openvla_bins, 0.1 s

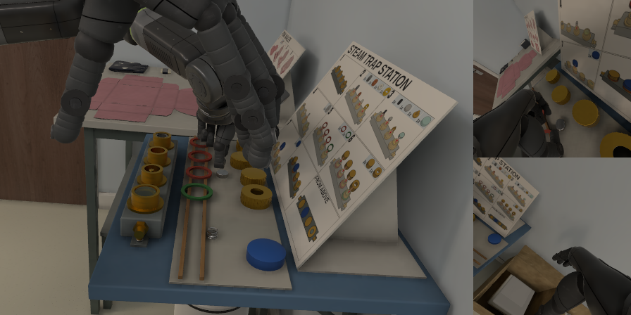R -48 -17 278, -11 90 41, 99 5 16, 96, tips 15 -12 123, 21 106 124, 4 106 125, -13 107 122, -28 104 102. L -28 9 830, -11 91 41, -9 40 -91, 17, tips 17 -24 106, 17 -68 107, 6 -44 74, -10 -40 65, -22 -39 59. Base. Camera 386, 11 -91 -41

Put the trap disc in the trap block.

128 128 128 128 128 128 255 128 128 128 128 128 128 128 128 128 128 128 128 128 128 128 128 128 128 128 127 128 49 128 128 128 128 128 128 128 128 128 128 128 128 128 128 128 128 128 128
